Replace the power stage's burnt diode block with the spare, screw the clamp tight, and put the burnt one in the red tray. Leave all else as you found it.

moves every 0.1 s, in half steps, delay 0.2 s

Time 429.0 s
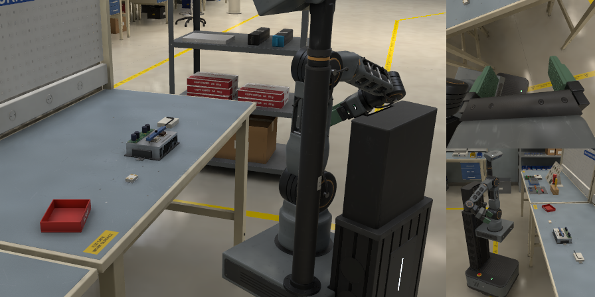C521 R581630655425556536543500590094e557578586

hold
B500500496
B500500486
B500500472
B500500457
B500500445
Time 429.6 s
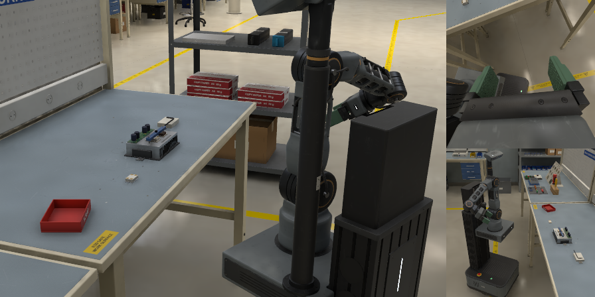C521 R583630655426556537545500589094e557578586

R503500500 B500500435
B500500428
B500500424
B500500421
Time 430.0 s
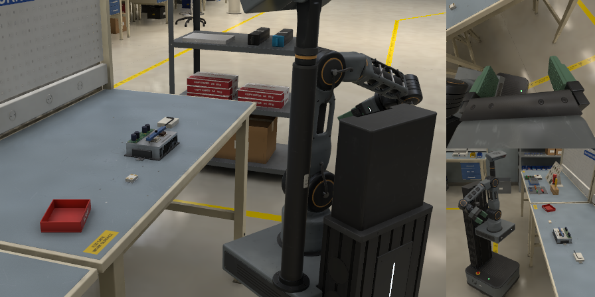C521 R596630651433556549559500581094e559578587

B500500421
B500500424
B500500431
B500500439
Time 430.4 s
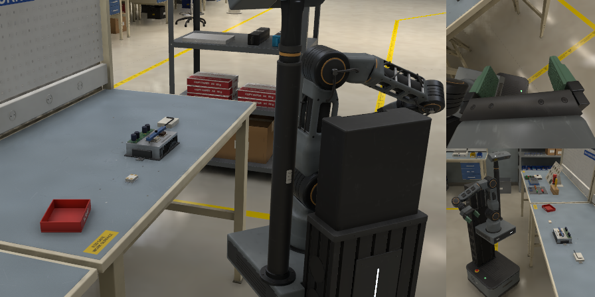C521 R612630643445556563576500566094e562578589

B500500450
B500500462
R499500502 B500500476
B501500490
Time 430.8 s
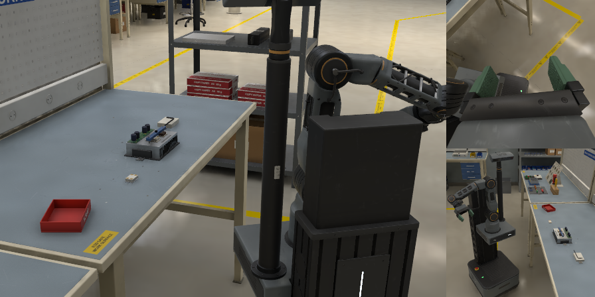C521 R623630634457556571585500552094e564578589

R499500502 B506500498
B517500501
B531500501
B543500501
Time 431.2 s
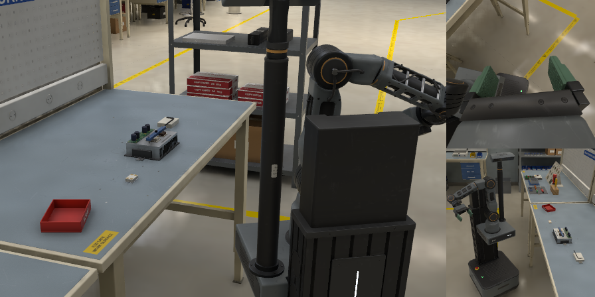C521 R624629634459556572587500549094e565578590

B553500501
B560500500
B565500500
B567500500
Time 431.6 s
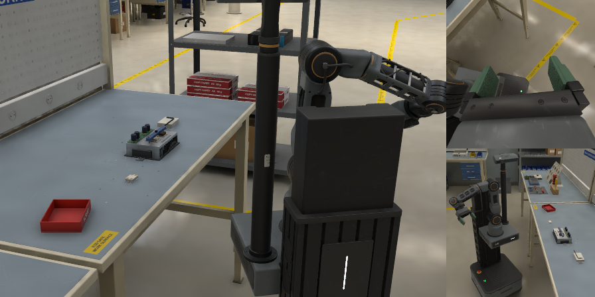C521 R622629649459556572587500549094e562578606

B567500500
B564500500
B558500500
B550500500
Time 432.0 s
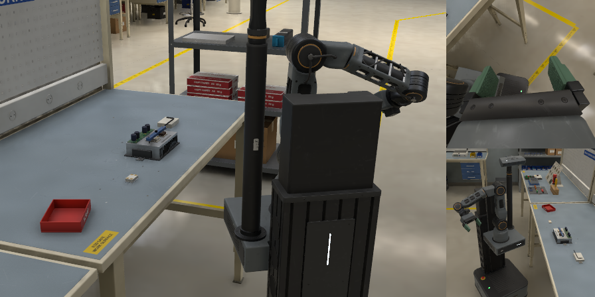C521 R617630677459556572587500549094e557578633

B540500500
B528500500
B514500500
B504500504
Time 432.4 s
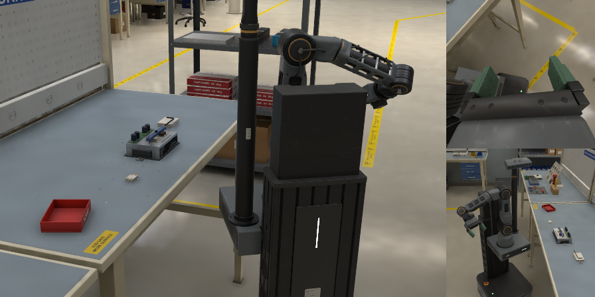C521 R613630698459556572587500549094e553578654

B500500515
B499500531
R499500502 B500500546
B500500558
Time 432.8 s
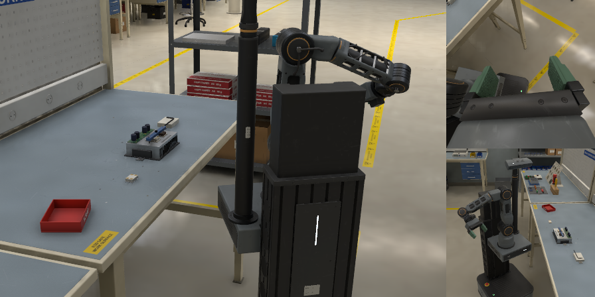C521 R611630701458556572586500551094e552578658

R499500502 B500500568
R499500502 B500500574
B500500576
B500500575
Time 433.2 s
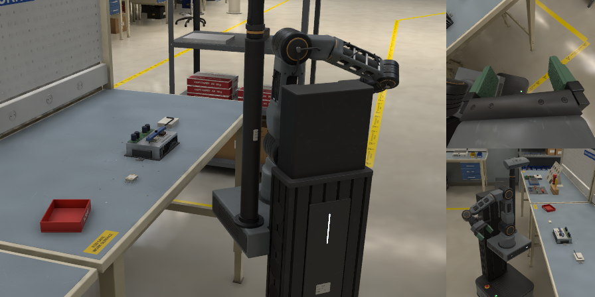C521 R601630710447556564577500563094e550578657

B500500572
B500500566
B500500555
B500500543
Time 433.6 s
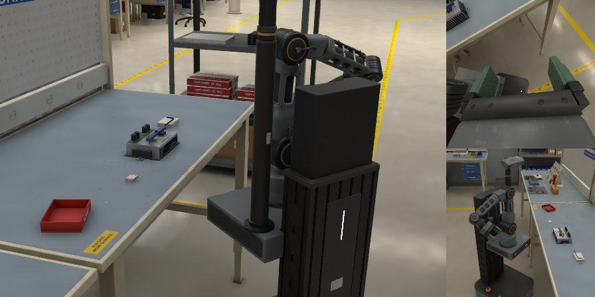C521 R584630719433556550560500580094e547578656

B500500527
B500500512
R501500498
hold
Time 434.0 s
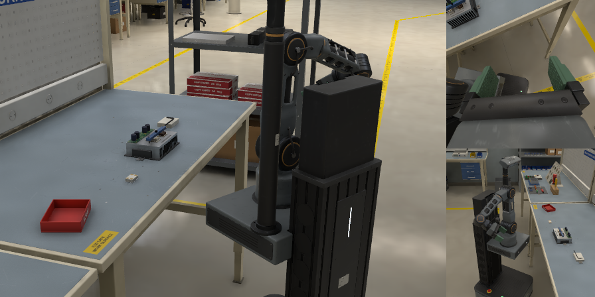C521 R575630722428556542551500586094e545578655

hold
hold
R470502508505480489460
R438502517509460477460
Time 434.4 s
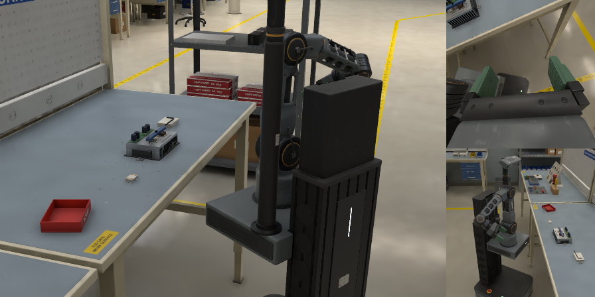C521 R575630722428556542551500586094e545578655

R409502528513440468460
R396502532518426464500
R387504535523418465500
R387504535525416469460
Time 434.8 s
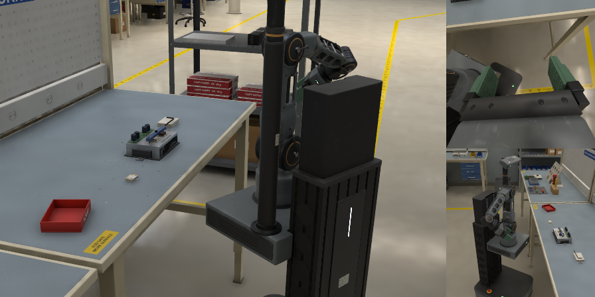C521 R562630726429566524521488597093e543578653

R385502533528416471463
R385502531530414472500
R382502521530414475500
R382502514532414479500
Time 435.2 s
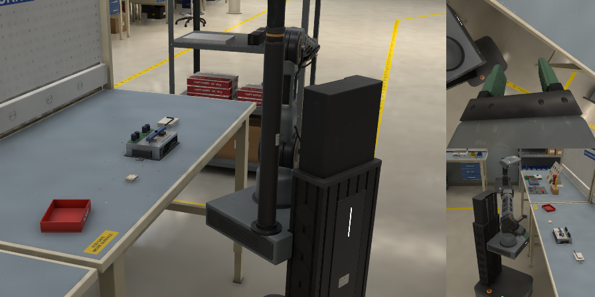C521 R538631733440580497458473587057e545578654

R377502503533414482500
R375502492532414483500
R373502478532414486500
R372500465533414489500
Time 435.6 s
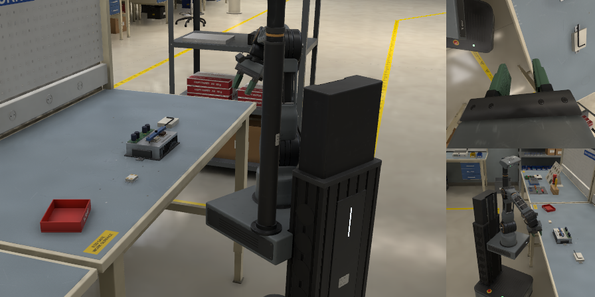C521 R513632735461591485413469539042e544578659

R373500451531414490500
R374500442530414492500
R375500438529416494500
R375500438529418494500
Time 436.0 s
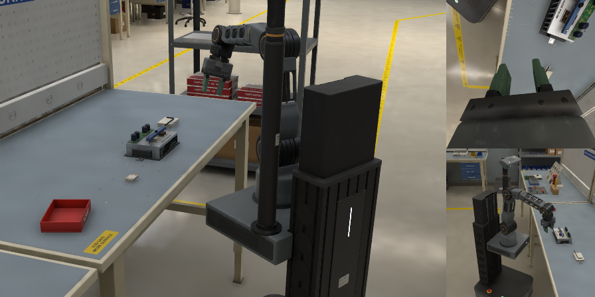C521 R491632728476596487405474483042e541578661

R375500438528420495500
R377504439527422497500
R382518445522430496500
R394536456516444494500
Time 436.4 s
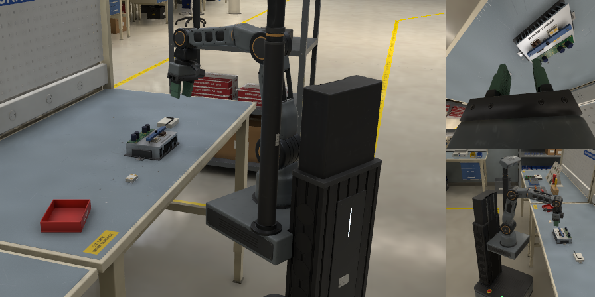C521 R462632714488599498436491424042e535579662

R425560478505466489500
R455576497496484485500
R477572508493496485500
R486554510494500491500
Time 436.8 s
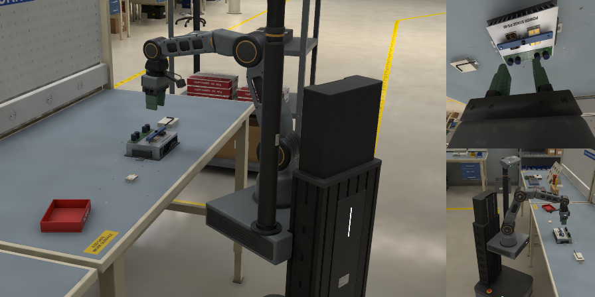C521 R443641707494600503465501406042e522582666

R494528505
hold
R500500500500500500500
hold
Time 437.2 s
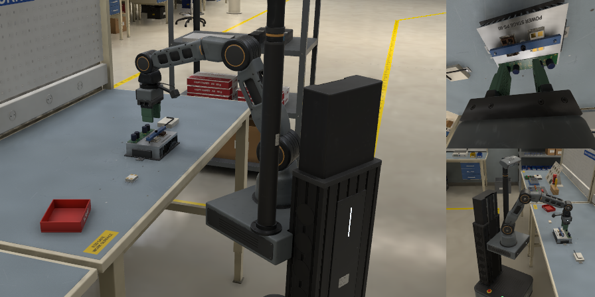C521 R440650708500600500466500406042e514586670

hold
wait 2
R509514491500500500477
R519526484
R521534481500498500500
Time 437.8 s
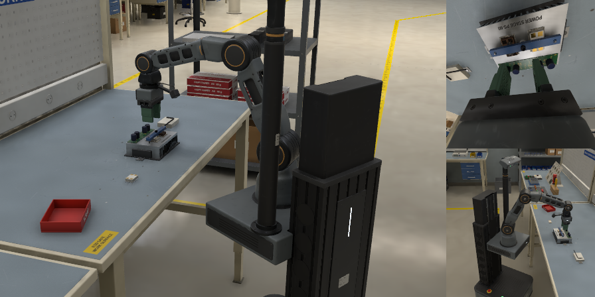C521 R440650708500600500466500406042e514586670

R516532484
R510530490
R505522496
R500514500
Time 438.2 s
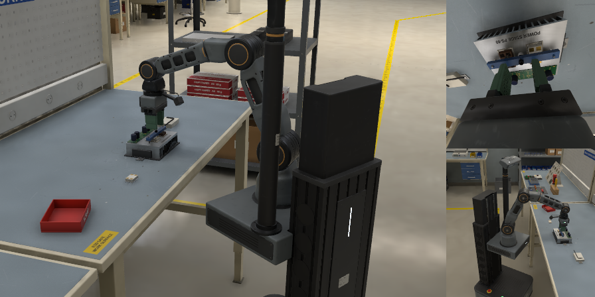C521 R444657705500600500466500406035e517584668

R500504500
R500500500
hold
R500500500500500500481
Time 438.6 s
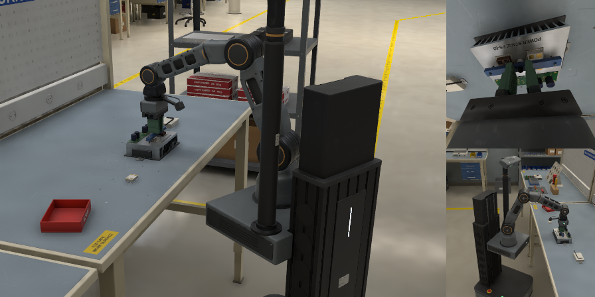C521 R444660704500600500466500406019e516584669

hold
R500500500500498500500
R500500500500494500500
R500500500500486500500
R500500500500452500500
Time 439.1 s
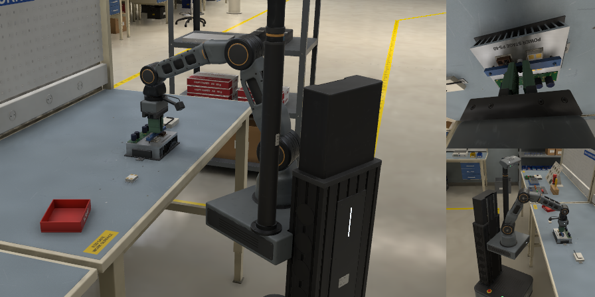C521 R444660704500600500467500406009e516584668

R500500500498414499500
R500500500498396499500
R500500500500392500500
R500500500500390500500
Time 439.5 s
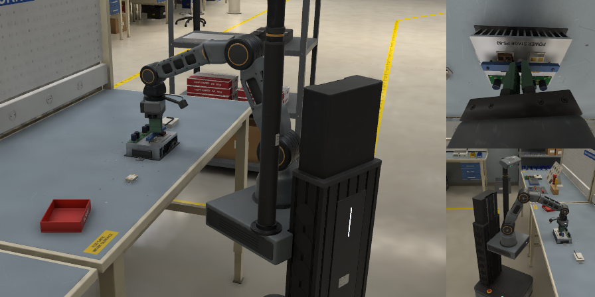C521 R444660704500600500489500401008e516584669

R500500500500390500500
R500500500498390499500
R499500502498398499500
R499500502500434500500
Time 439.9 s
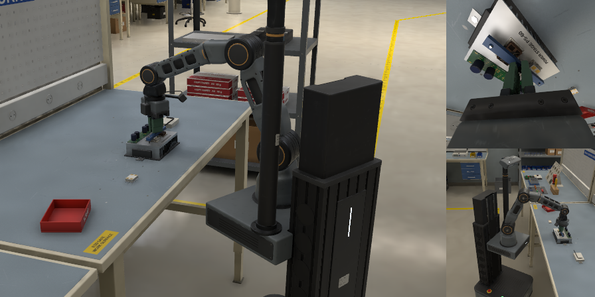C521 R444660704500600500562500421008e516584668

hold
hold
R499502502500500500500
hold
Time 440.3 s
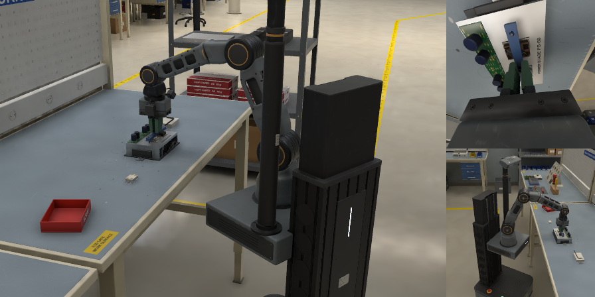C521 R444660704500600500595500469008e516584668

hold
R499502502500502500512
hold
hold
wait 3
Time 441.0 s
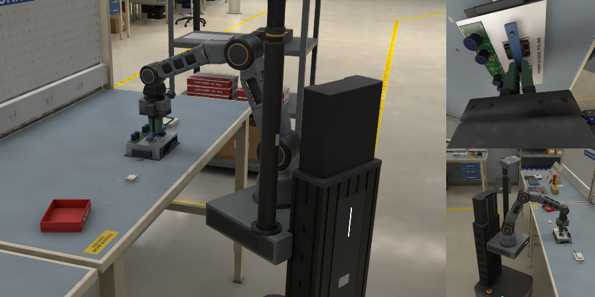C521 R444660704500600500595500469013e516584669

R499498502
R492498504
R486500510
R490500520
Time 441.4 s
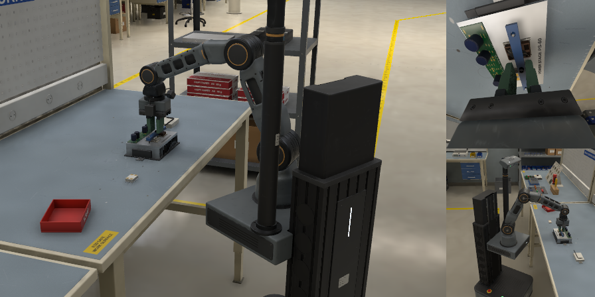C521 R444660705500600500595500469020e516585669

R502500528
R520500520
R532500500
R523500477
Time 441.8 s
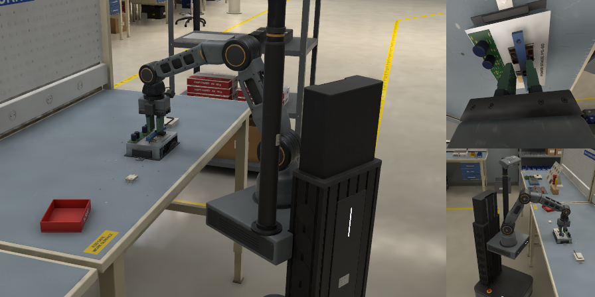C521 R444660708501600499595499469021e514586670

R504500466
R496500458
R493500458
R480500476
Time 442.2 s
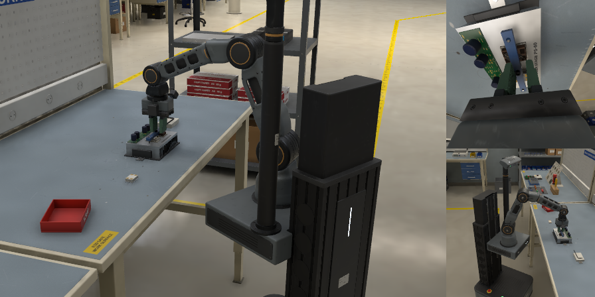C521 R446660705499600500595501469022e518584668

R468502500
R477502523
R496502534
R504502542
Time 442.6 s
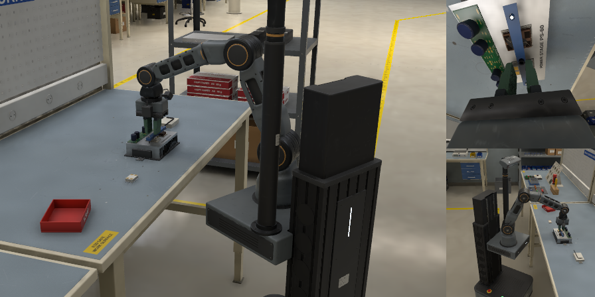C521 R442660701501600500595499469022e515585668

R507502542
R521502525
R533502502
R525502479
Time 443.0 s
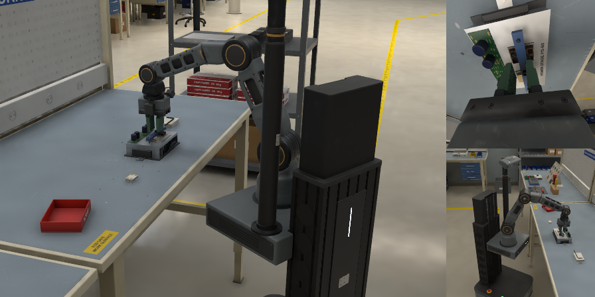C521 R444659707501600499595499469022e514586670

R503498468
R496498458
R491498457
R479500475
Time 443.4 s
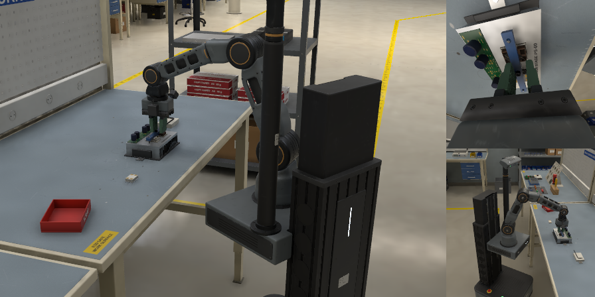C521 R446660705499600500595501468022e518584668

R468502500
R477502523
R498500533
R503498544
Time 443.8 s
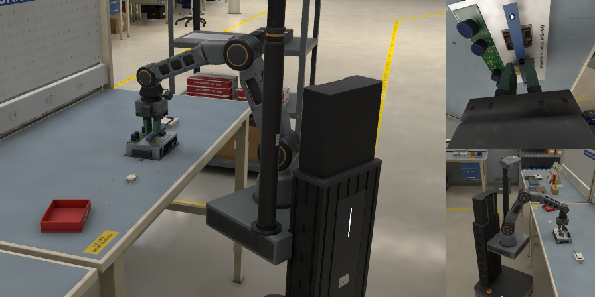C521 R442660701501600500595499469023e515585668

R509500543
R521500525
R532500500
R523498477
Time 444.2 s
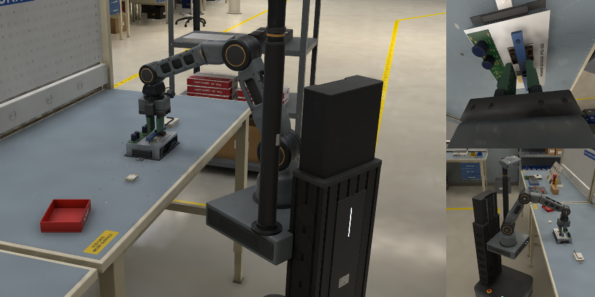C521 R444660708501600499595499469021e514586670

R503498465
R496500458
R493500458
R480500476
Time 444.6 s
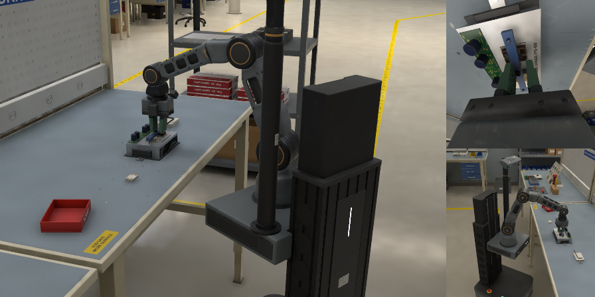C521 R446660705499600500595501468022e518584668

R468502500
R475502521
R497500535
R503498544
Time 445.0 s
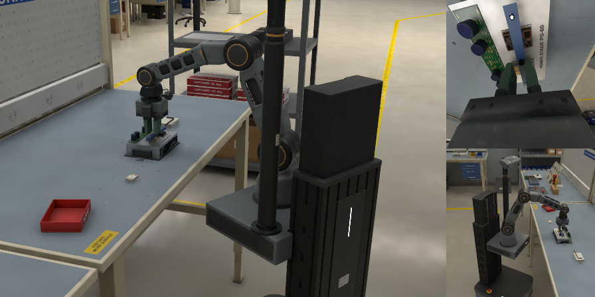C521 R442660701500600500595500469020e515585668

R509500543
R521500522
R532500500
R522498479
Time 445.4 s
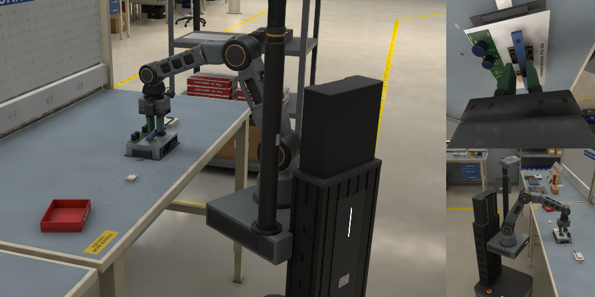C521 R444660708501600499595499469021e514586670

R503498468
R496500458
R491500457
R479500475
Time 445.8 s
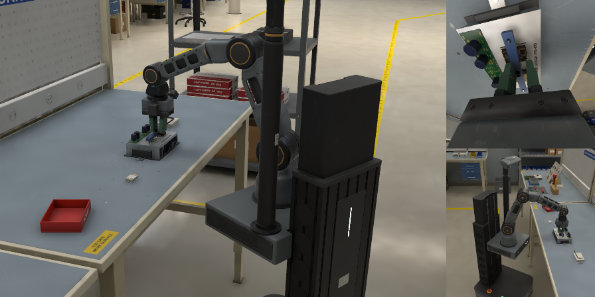C521 R446660705499600500595501468022e518584668

R468500500
R477502523
R499502536
R505500545
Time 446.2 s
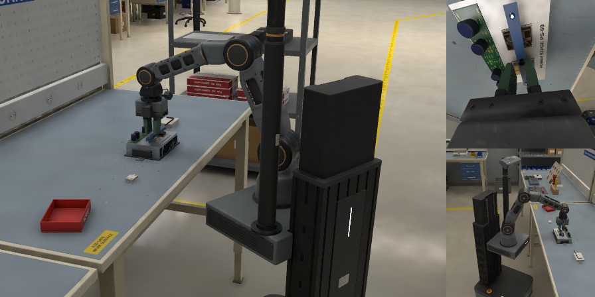C521 R442660701501600500595499469023e515585668

R507500542
R519500521
R532500500
R522498479
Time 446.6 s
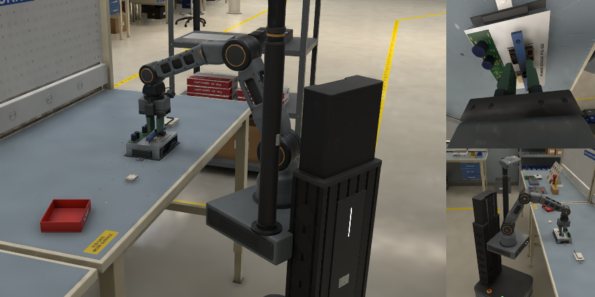C521 R444660708501600499595499469021e514586670

R504498466
R496498458
R493500458
R479502475
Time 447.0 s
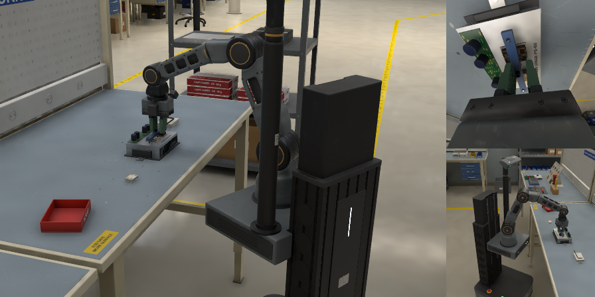C521 R446660704499600501595501468022e518584668

R470502498
R476500520
R497500528
R510500524
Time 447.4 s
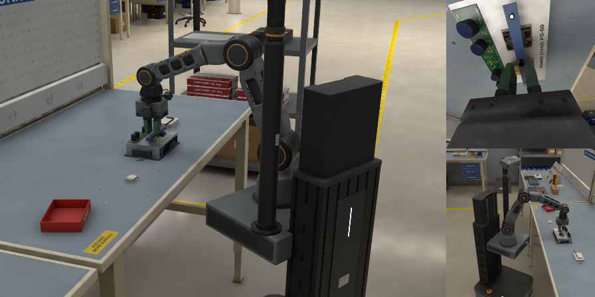C521 R442660701501600500595499469022e515585668

R515500513
R512502504
R504502501
R499508502
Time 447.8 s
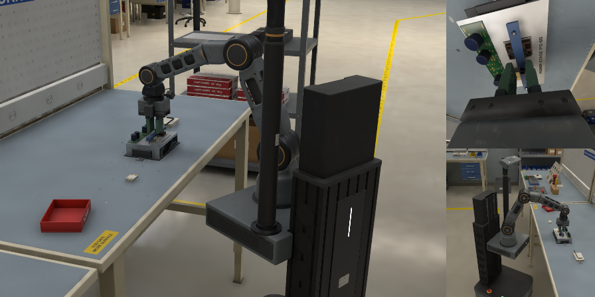C521 R444660704500600500595500469020e516585669

R500514500
hold
R500504500
hold
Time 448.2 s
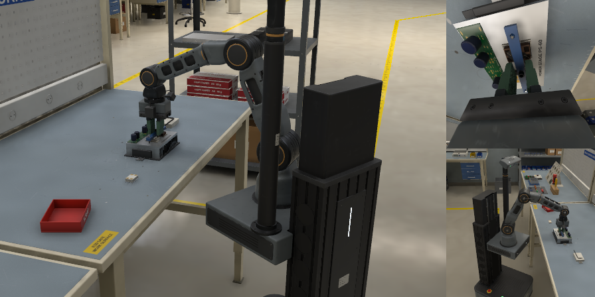C521 R444662704500600500595500469020e516585669

hold
R500490500
R499484502
R492486504
R486496510
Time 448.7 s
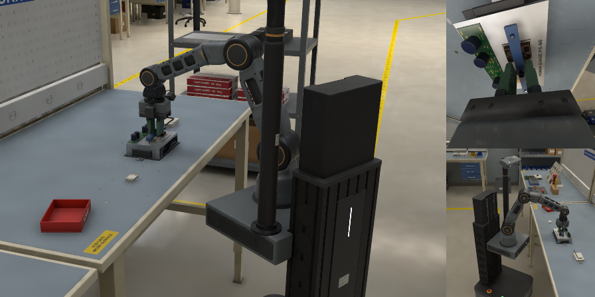C521 R444661704500600500595500469020e516585669

R490500520
R502500528
R518500520
R532500500
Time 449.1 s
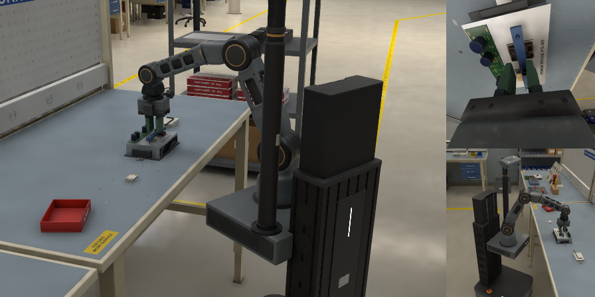C521 R444660706501600499595499469022e514585670

R523500477
R504500466
R496500458
R493500458
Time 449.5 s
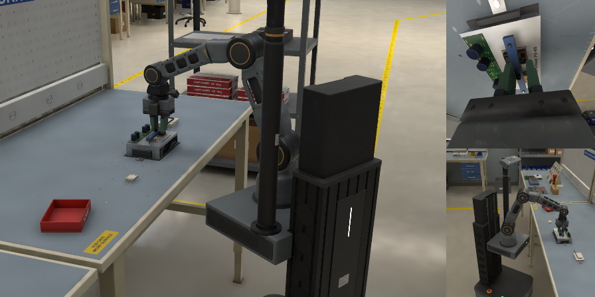C521 R447660706499600500595501469022e518584669

R480502476
R468502500
R477500523
R497500535
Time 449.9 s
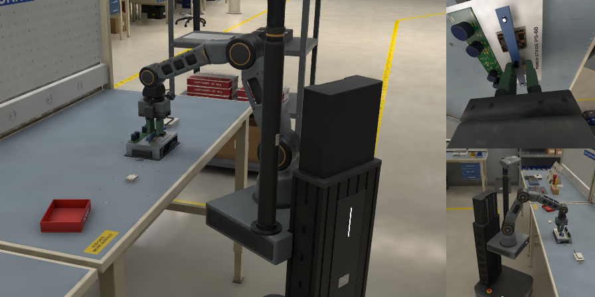C521 R443660700500600500595500469020e517584667

R503500544
R507502542
R520500524
R532500500
